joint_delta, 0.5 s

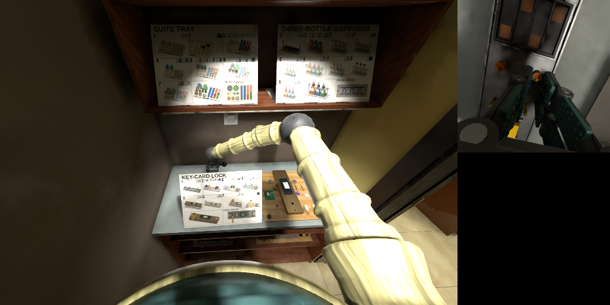R joints 94 8 49 78 -75 -52 -27, 799 58 33, 0 0 -100, -100 -1 0, 15. Torso joints 837. Base. Camera 135 -4 844, 76 -3 -65, -5 -100 0

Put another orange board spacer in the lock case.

R512504501510505496501501 B500500500
